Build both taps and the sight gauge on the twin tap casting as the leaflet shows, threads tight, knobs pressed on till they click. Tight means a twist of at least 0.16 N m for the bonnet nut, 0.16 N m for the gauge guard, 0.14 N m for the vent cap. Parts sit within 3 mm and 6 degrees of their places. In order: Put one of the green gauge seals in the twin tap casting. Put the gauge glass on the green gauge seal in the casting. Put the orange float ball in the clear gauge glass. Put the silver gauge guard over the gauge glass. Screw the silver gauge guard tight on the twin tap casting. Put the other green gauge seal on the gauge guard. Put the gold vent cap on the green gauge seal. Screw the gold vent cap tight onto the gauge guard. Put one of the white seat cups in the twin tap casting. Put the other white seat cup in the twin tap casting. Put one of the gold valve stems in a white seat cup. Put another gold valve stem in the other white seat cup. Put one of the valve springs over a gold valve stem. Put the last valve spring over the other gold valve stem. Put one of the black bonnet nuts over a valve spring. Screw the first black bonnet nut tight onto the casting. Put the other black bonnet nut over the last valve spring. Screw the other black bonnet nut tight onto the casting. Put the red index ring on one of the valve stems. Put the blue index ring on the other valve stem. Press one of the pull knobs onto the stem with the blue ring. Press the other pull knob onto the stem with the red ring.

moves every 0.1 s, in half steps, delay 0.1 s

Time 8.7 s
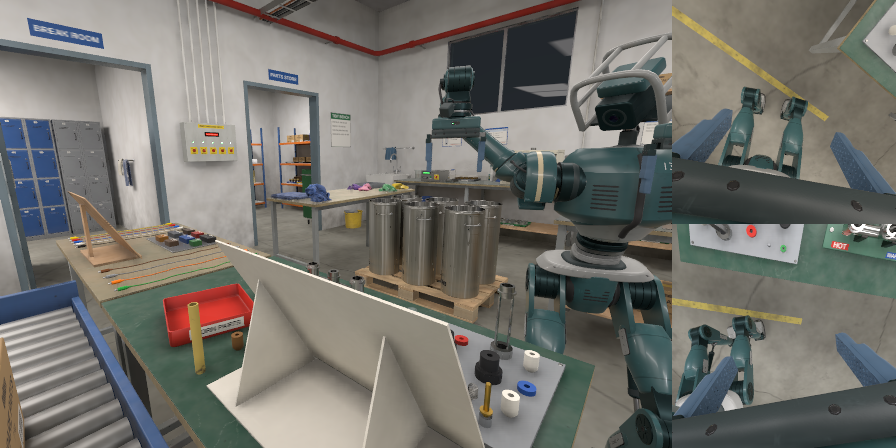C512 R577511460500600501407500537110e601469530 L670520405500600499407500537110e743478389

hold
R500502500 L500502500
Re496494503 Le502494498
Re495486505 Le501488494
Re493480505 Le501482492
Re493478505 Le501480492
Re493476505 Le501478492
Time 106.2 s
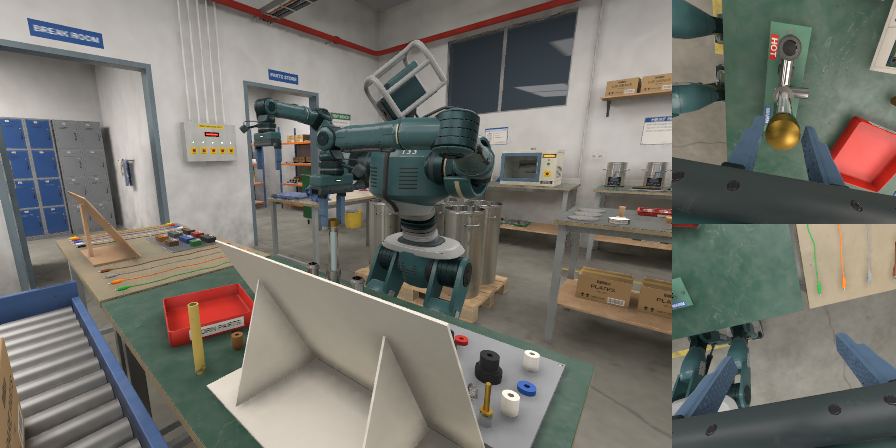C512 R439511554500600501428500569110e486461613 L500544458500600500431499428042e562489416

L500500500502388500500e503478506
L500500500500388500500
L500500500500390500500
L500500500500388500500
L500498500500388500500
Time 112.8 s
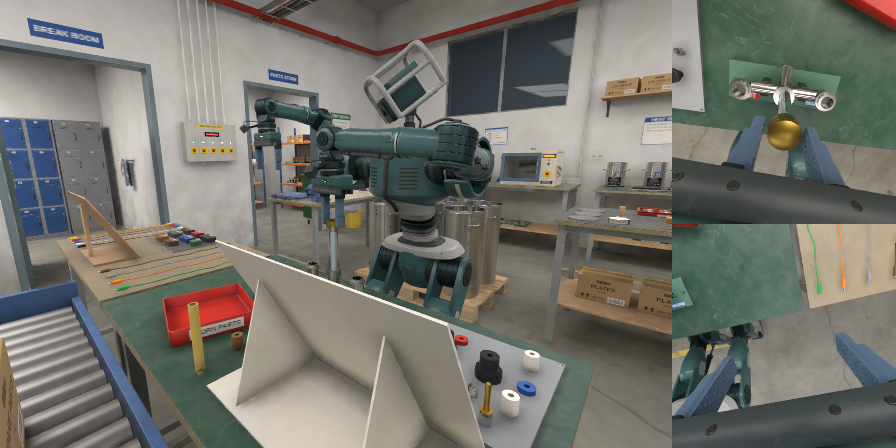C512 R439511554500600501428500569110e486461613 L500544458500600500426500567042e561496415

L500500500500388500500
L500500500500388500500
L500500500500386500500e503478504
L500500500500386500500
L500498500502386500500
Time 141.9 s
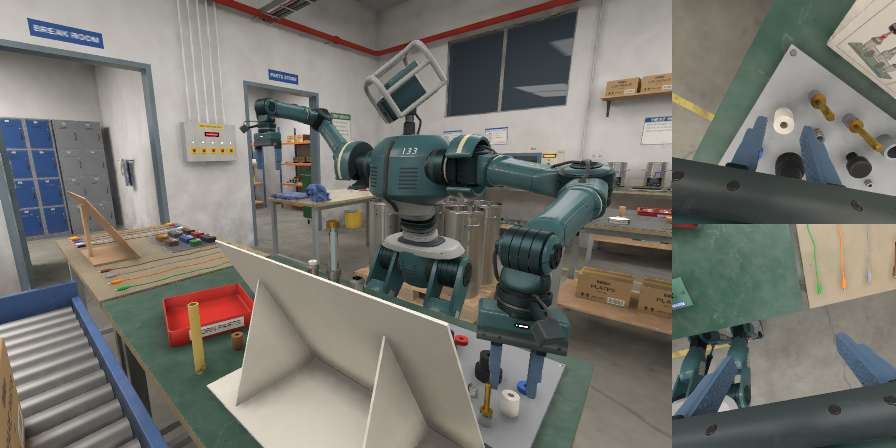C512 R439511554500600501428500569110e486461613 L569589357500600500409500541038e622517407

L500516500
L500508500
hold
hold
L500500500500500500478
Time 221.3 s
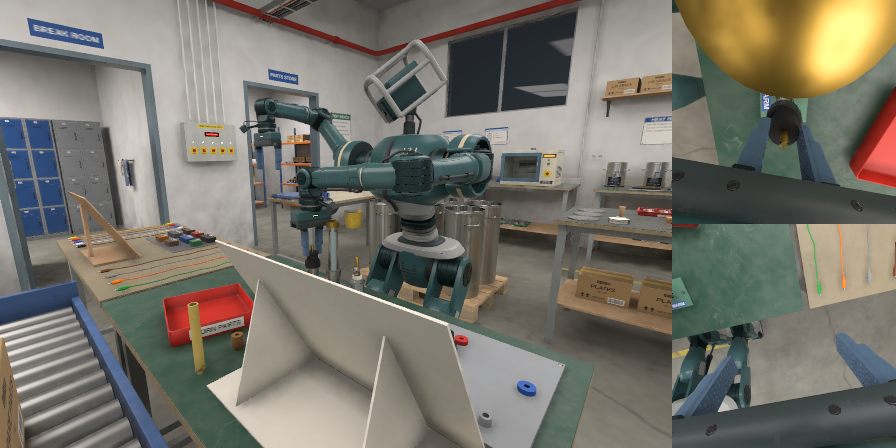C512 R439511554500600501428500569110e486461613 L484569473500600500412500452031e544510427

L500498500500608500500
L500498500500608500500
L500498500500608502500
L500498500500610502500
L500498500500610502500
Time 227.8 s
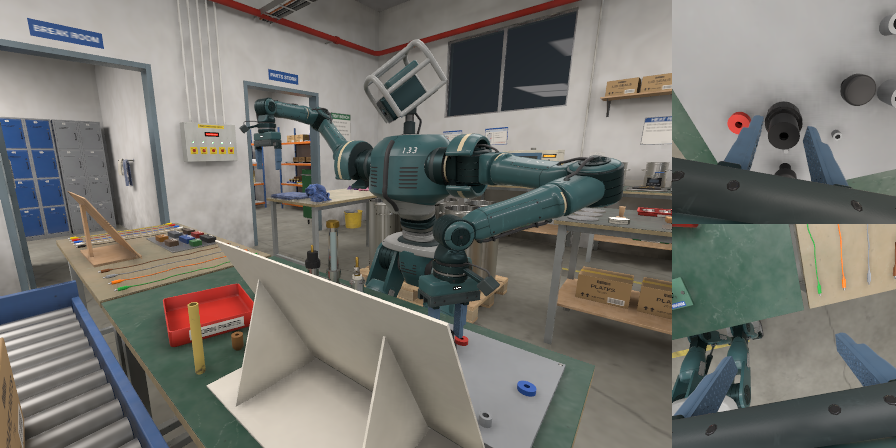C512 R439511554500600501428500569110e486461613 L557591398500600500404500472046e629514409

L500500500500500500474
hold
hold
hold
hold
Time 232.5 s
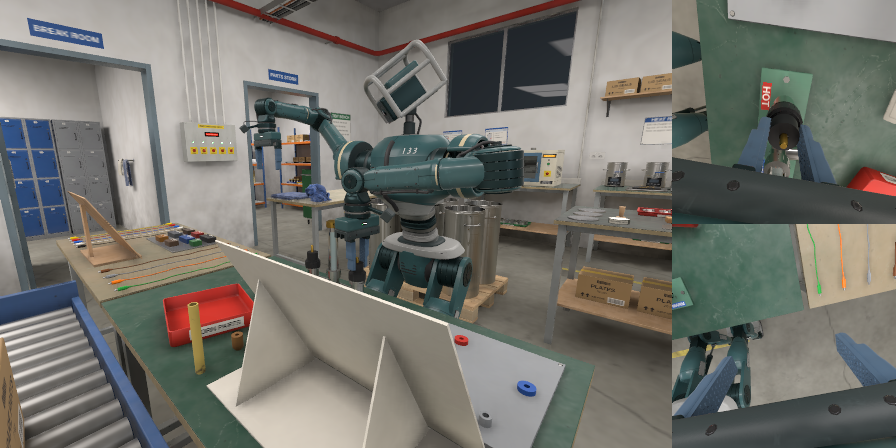C512 R439511554500600501428500569110e486461613 L515569443500600500417500444030e580507406

L500504500500610500500
L500504500500610500500
L500504500500610500500
L500504500500610502500
L500504500500610502500e502496500
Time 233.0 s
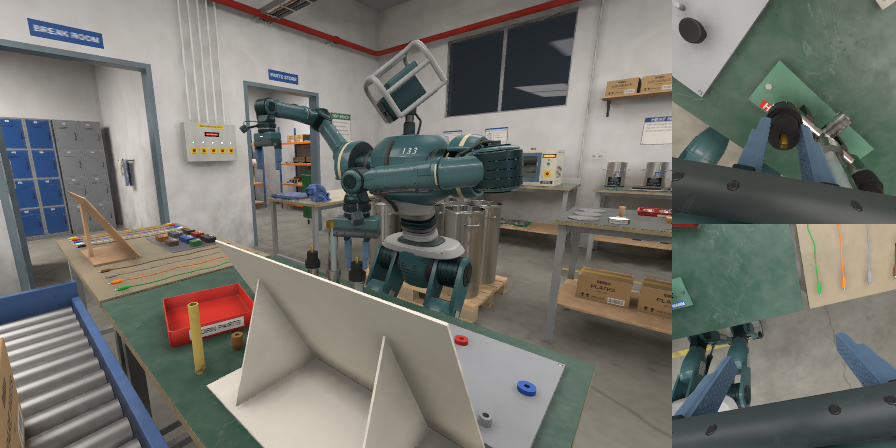C512 R439511554500600501428500569110e486461613 L515569443500600500407501536030e579507406

L500504500500608500500
L500502502500608500500
L500502502500610500500
L500502502500610500500
L502502500500600500500
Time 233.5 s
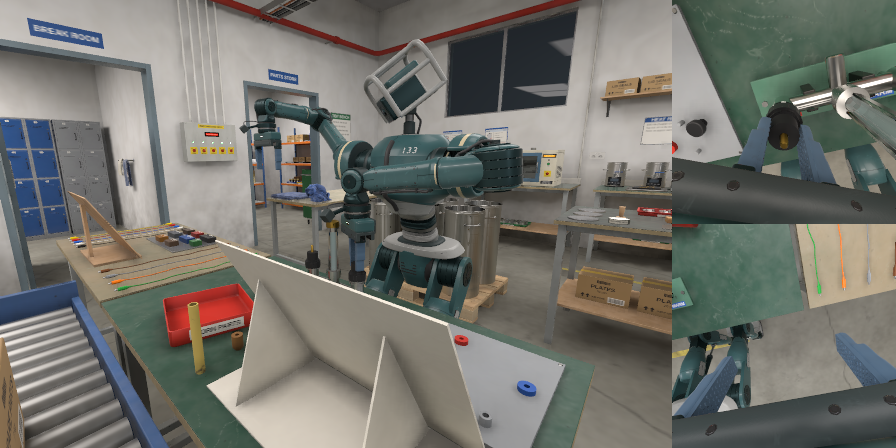C512 R439511554500600501428500569110e486461613 L515569444500600500488500599030e579507406

L502502500500564500500
L502502500500526500500
hold
hold
L500500500500500500500
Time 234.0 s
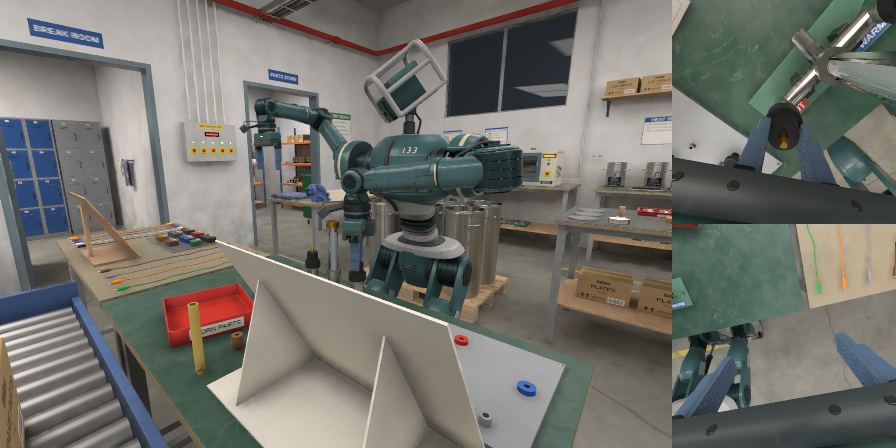C512 R439511554500600501428500569110e486461613 L515569444500600500527500596030e579507406

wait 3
L500500500500500500510
L500500500500500500509
hold
hold
L500500500500496500500
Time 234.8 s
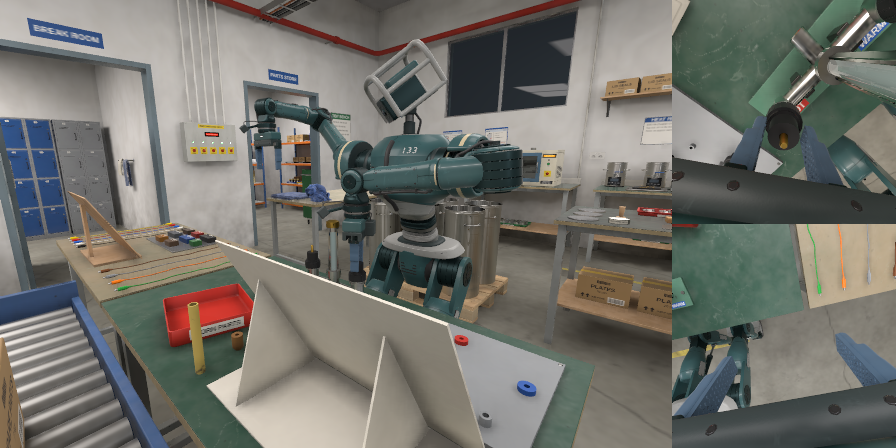C512 R439511554500600501428500569110e486461613 L515569444500600500527500596039e579507406

L500500500500464500500
L502502500500420500500
L502502500500394500500
L500500500500390500500
L500500500502388500500
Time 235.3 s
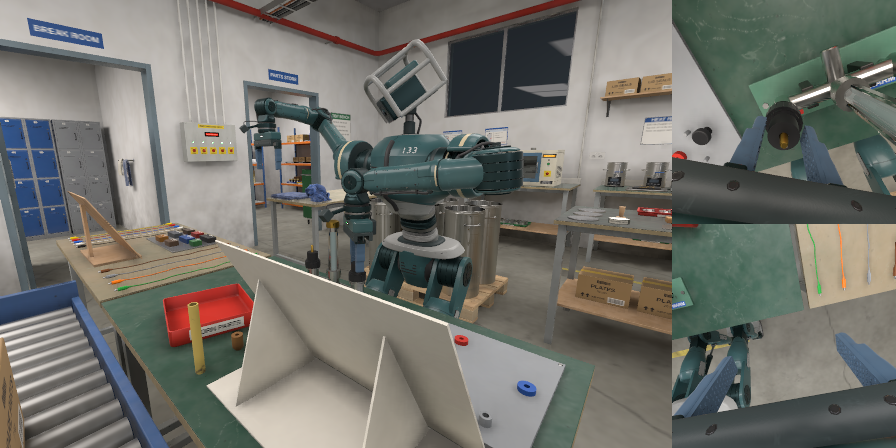C512 R439511554500600501428500569110e486461613 L515570444500600499471501596039e579507406

L500500500502386500500e502498500
L500500500500388500500
L500500500500388498500
L500500500502388498500
L500500500500388500500
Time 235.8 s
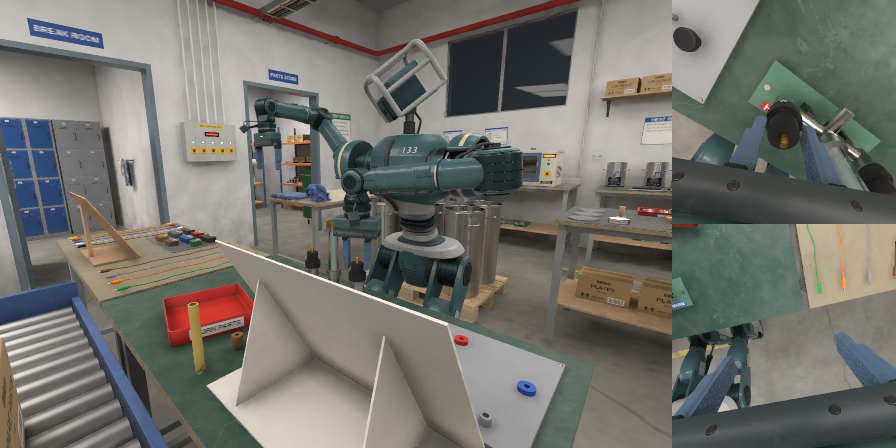C512 R439511554500600501428500569110e486461613 L515570444501600500403501526039e579508406

L500500500500388500500
L500500500500388500500e502498498
L500500500500388500500
L500500500500388500500
L500500502500386500500
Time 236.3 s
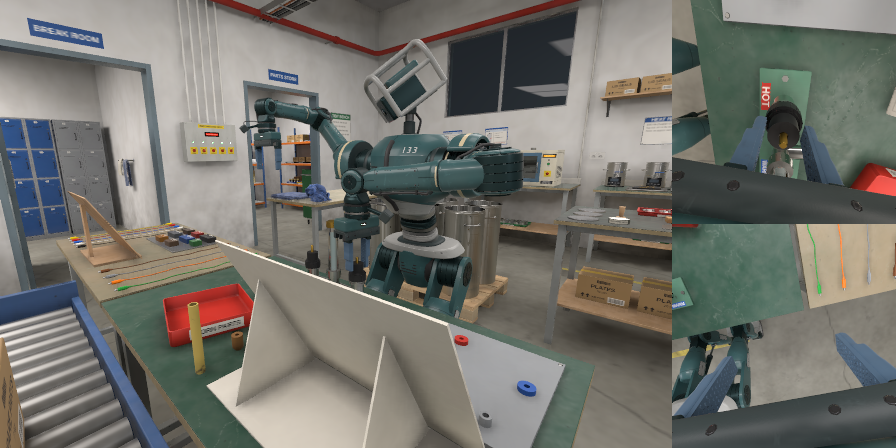C512 R439511554500600501428500569110e486461613 L515570444500600500426500432039e580508406

L500500500500386500500e500498498
L500500500500388500500
L500498500502388500500
L500500500502388498500
L500500500500388498500
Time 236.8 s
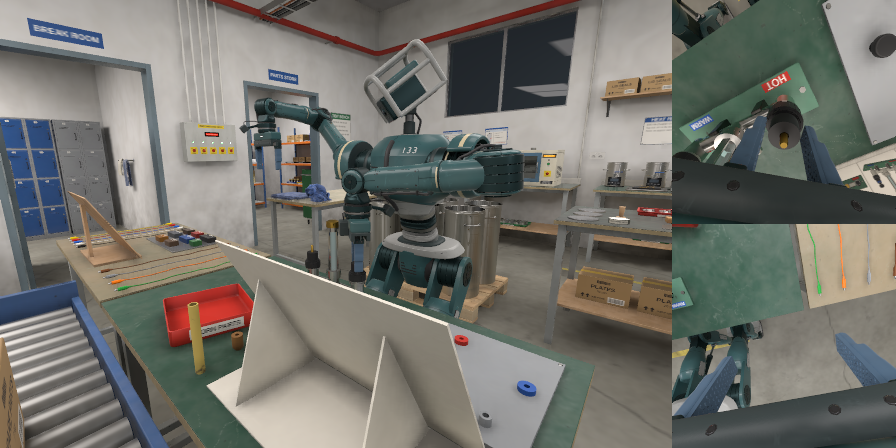C512 R439511554500600501428500569110e486461613 L515569444500600501518501402039e580509406

L500500500500388498500
L500500500500386500500e500496500
L500500500500388500500
L500500500500388500500
L500500500500388498500
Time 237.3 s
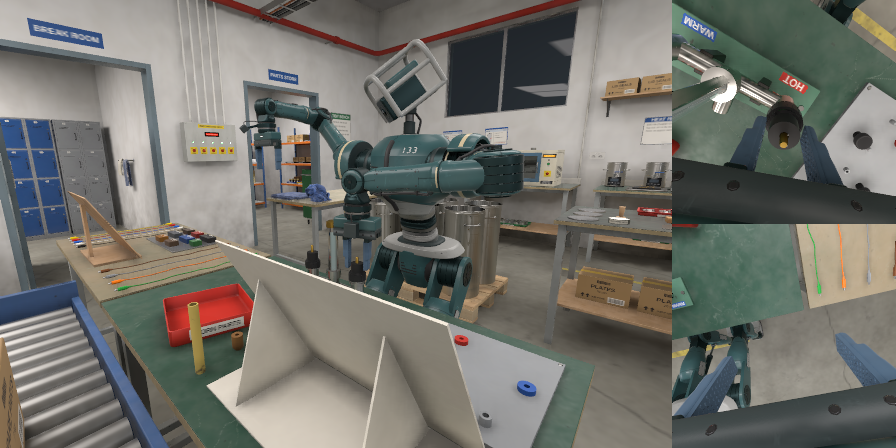C512 R439511554500600501428500569110e486461613 L515569444500600500593500463039e580509406

L500500500500386498500
L500500500500386500500
L500500500500392500500e500500500
L500500500500424500500
L500500500500466500500
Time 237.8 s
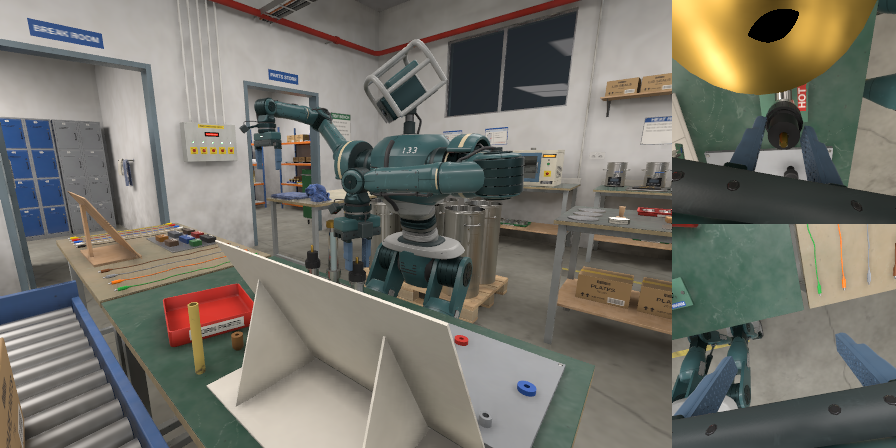C512 R439511554500600501428500569110e486461613 L515569444500600500582500557039e580510406

hold
L500500500500500500481
L500500500
hold
hold
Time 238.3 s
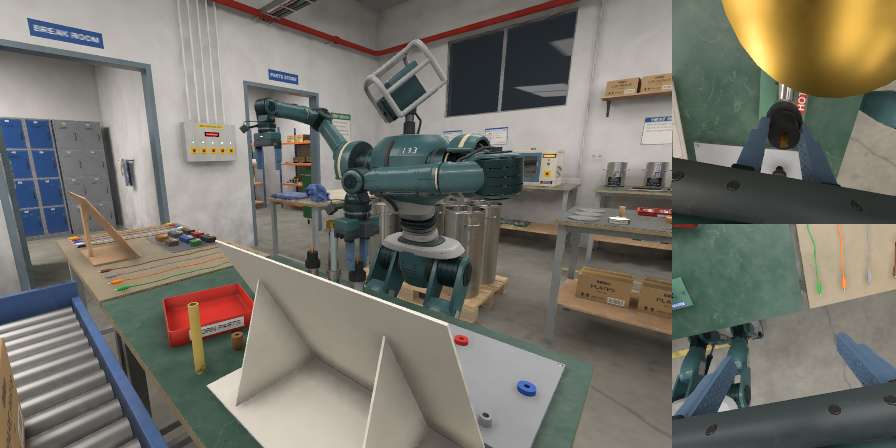C512 R439511554500600501428500569110e486461613 L515569444500600500578500563031e580510406

L500500500500504500500
L500500500500538500500
L500500500500580500500
L500500500500604500500
L500500500500612500500e498492500
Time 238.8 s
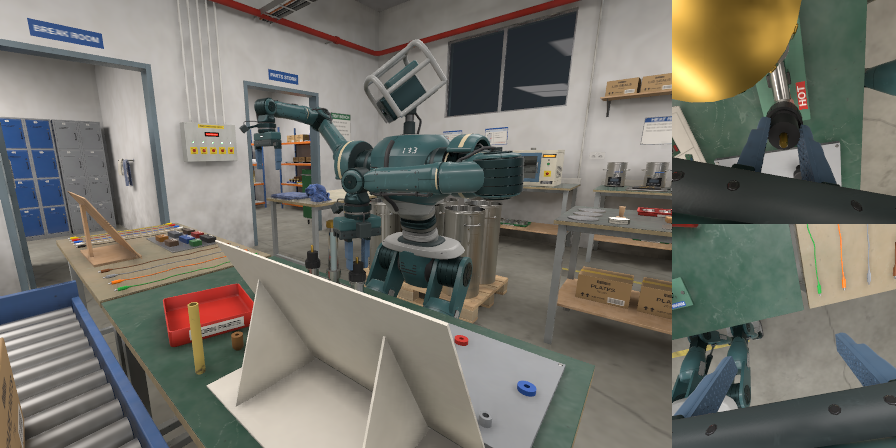C512 R439511554500600501428500569110e486461613 L515569444500600500595500530031e580510406

L500500500500614500500
L500500500500614500500
L500500500500612502500
L500500500500612502500
L500500500500614502500
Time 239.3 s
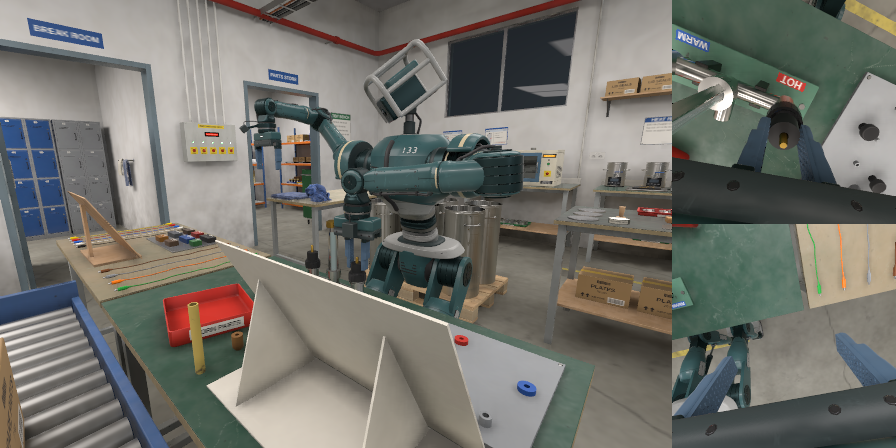C512 R439511554500600501428500569110e486461613 L515570444500600500576500435031e580509406

L500500500500614502500e500494500
L500500500500614502500
L500500500500614502500
L500500500500614502500
L500500500500612502500
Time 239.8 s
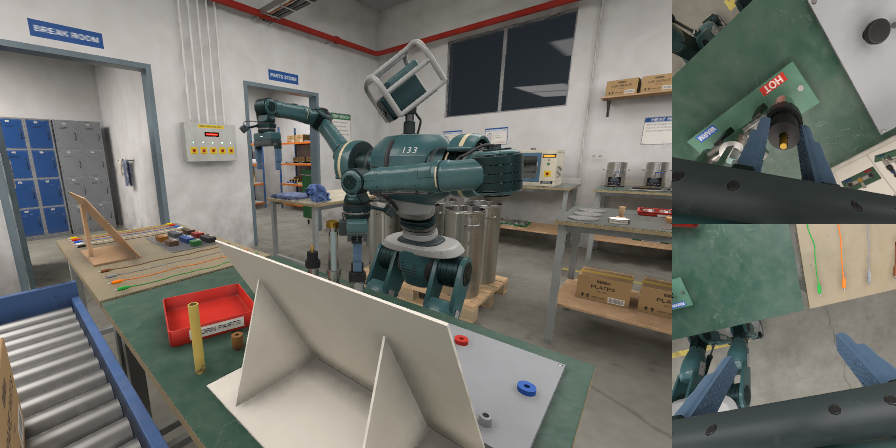C512 R439511554500600501428500569110e486461613 L515570444501600500474500403031e579508406

L500500500500612502500
L500500500500612502500e500496498
L500500500500614502500
L500500500500612502500
L500500502500612502500
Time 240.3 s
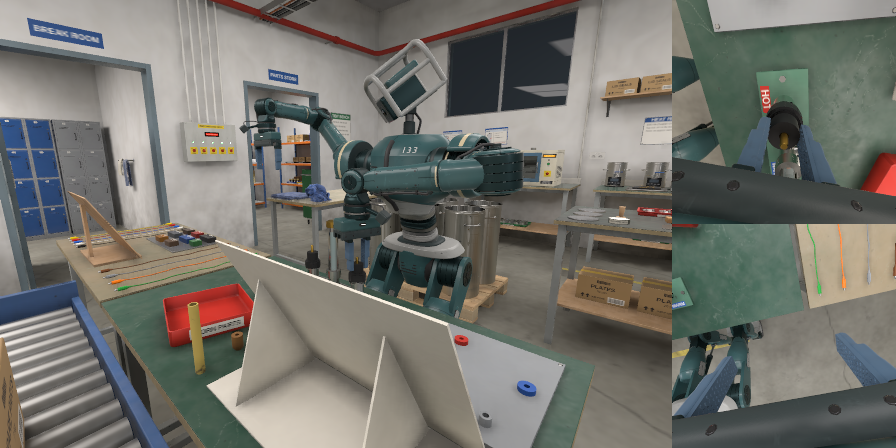C512 R439511554500600501428500569110e486461613 L515570444500600500404500471031e580508406

L500500502500612502500
L500500502500614502500e500496500
L500500502500614502500
L500500502500614502500
L500500502500614502500
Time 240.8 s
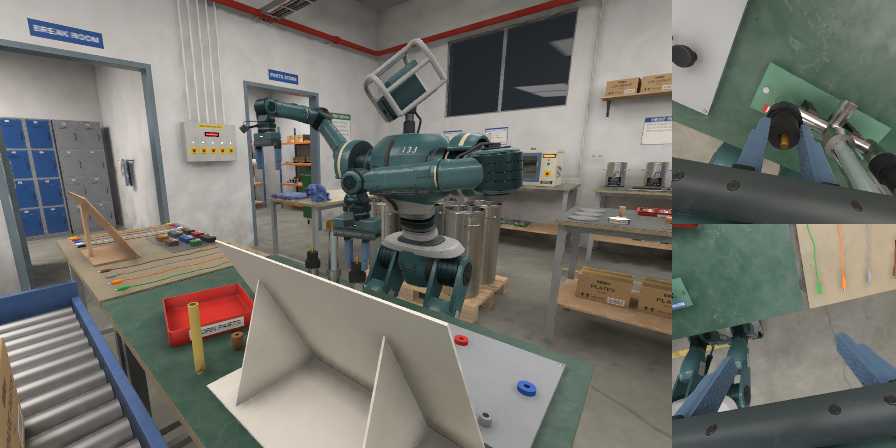C512 R439511554500600501428500569110e486460613 L515570444500600500418501557031e579508406

L500500502500614502500
L500500502502614502500
Re500502500 L500500500502614502500e502494500
L500500500502610500500
L500498500500578500500
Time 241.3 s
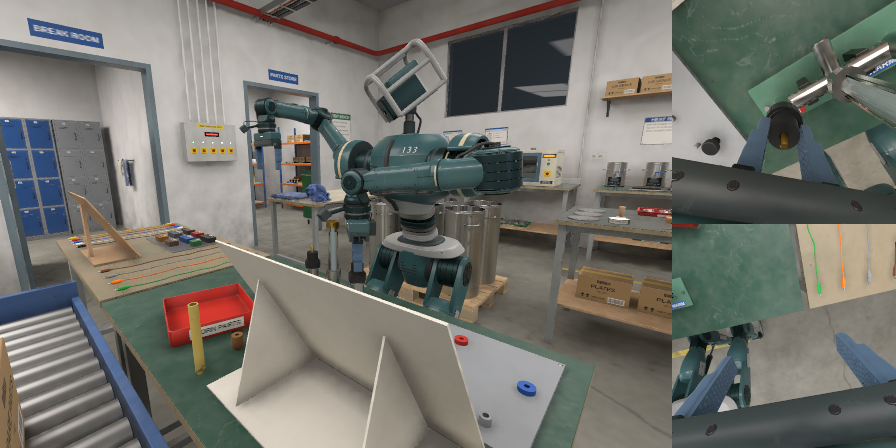C512 R439511554500600501428500569110e486461613 L515570444500600500506500600031e579507406

hold
L500498500502506500500
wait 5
L500496500
hold
hold
L500496500500500500510
L500496500500500500508
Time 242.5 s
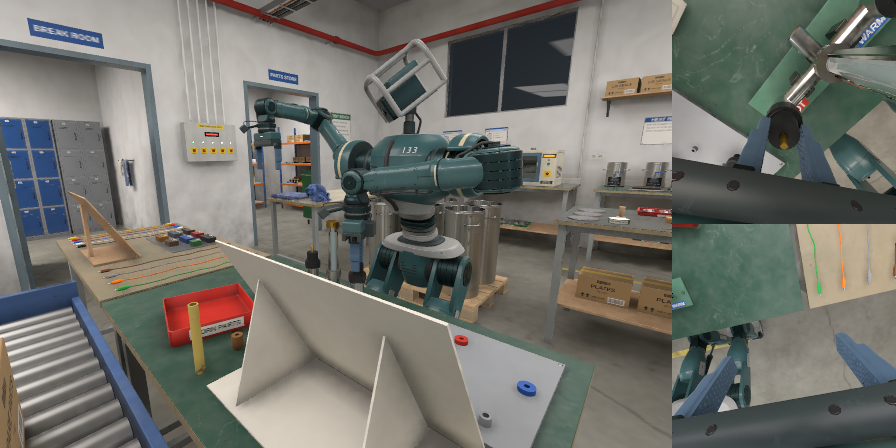C512 R439511554500600501428500569110e486461613 L515570444500600500530500595031e579507406

hold
L500502500502500500500
L500502500502484500500
L502500500500442500500
L502500500500404500500
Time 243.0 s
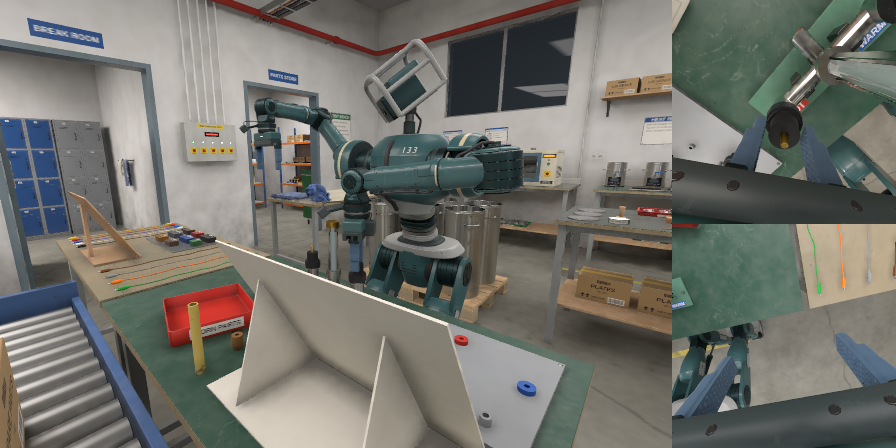C512 R439511554500600501428500569110e486461613 L515569444500600500521500598039e579507406

L500500500500390500500
L500500500502386498500
L500500502502388498500e500494500
L500500502500386500500
L500500500500388500500
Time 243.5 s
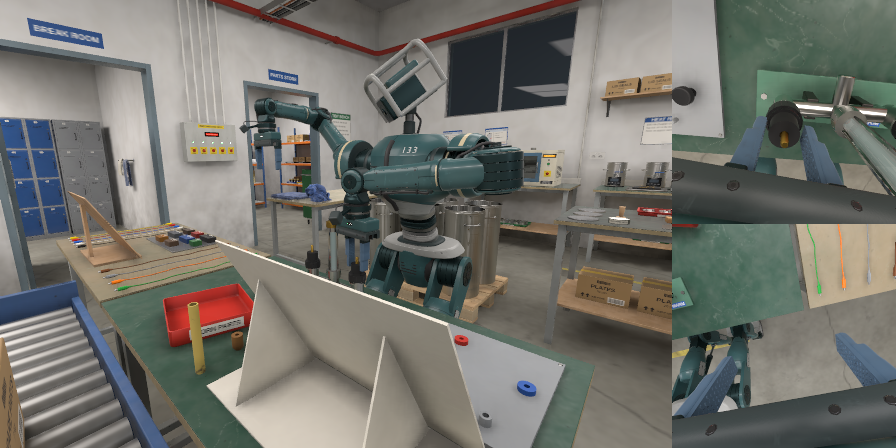C512 R439511554500600501428500569110e486461613 L515569444500600500430500572039e580507406

L500500500500386500500
L500500498500386498500
L500500500500388498500
L500500500500388500500
L500500502500388500500e502500498
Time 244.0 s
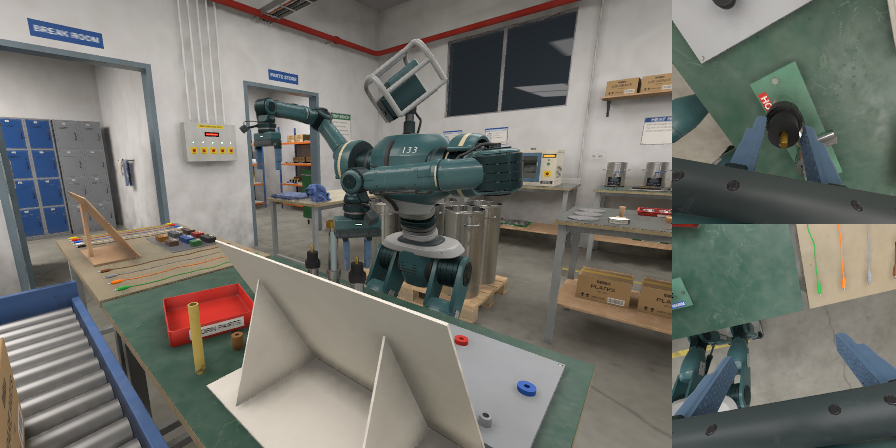C512 R439511554500600501428500569110e486461613 L515569444501600500402500478039e579508406

L500500500500386500500
L498500500500388500500
L500500500500386500500e500500498
L500500500500386500500
L500498500500388500500
